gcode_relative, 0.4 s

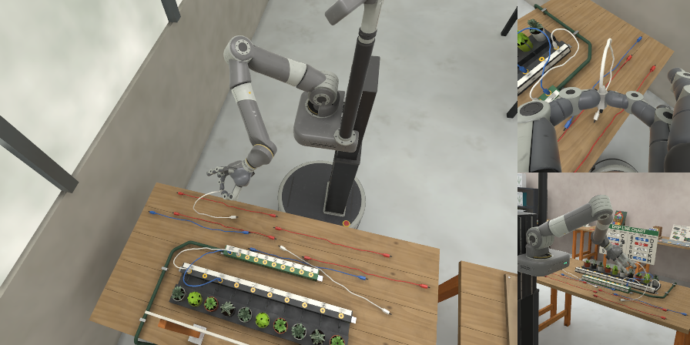R 417 462 277, 63 42 -65, 56 -83 1, 5, tips 0 -17 159, 30 95 177, 0 12 160, -30 95 176. Base. Camera -3 1033 1547, 19 -47 -86, -97 -23 -9

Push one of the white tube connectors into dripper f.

G91 G1 X-47.0 Y71.6 Z-58.5 A4.6 B-7.7 C4.3 S0.0
